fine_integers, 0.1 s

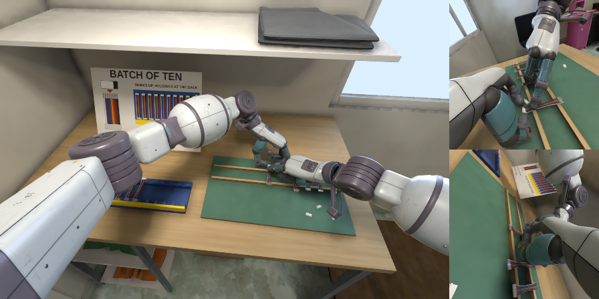R 659 -235 26, 42 -7 -90, 56 80 20, 0, tips 44 96 117, 41 133 151, 8 49 80. L 716 -170 14, -33 -2 -94, 10 99 -5, 9, tips 24 -37 133, 26 -79 135, 9 -54 93. Base. Head 0 46. Camera 202 0 631, 70 0 -72, 0 -100 0
65918,-23492,2563,8642,25579,946,0,4449,9583,11705,4077,13289,15057,772,4944,8041,71644,-16983,1414,-1523,-28040,491,918,2398,-3677,13314,2641,-7876,13483,879,-5394,9280,0,0,0,-10,7980

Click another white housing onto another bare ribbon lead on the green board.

65896,-23631,2408,8638,25637,627,0,4453,9635,11756,4080,13078,15162,770,4945,8033,71674,-16988,1292,-1522,-28027,491,948,2406,-3642,13306,2638,-7881,13478,880,-5397,9295,8,3,2,-8,7981
